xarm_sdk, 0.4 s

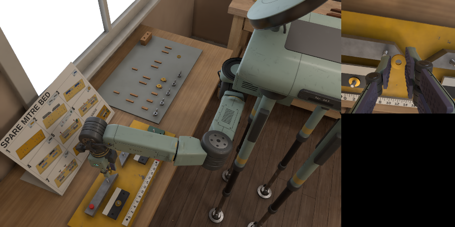R 541 475 94, 0 -1 -100, 16 -99 1, 19. Base. Camera 160 802 1007, 24 -57 -79, -92 -40 1
arm.set_servo_cartesian([540.7, 475.3, 94.2, 179.6, -0.1, 8.9])
arm.set_gripper_position(136)
base.move(0.0, 0.0, 0.0)

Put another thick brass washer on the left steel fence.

arm.set_servo_cartesian([538.0, 496.8, 82.8, 180.1, -0.2, 8.9])
arm.set_gripper_position(1)
base.move(0.1, 0.0, 0.0)
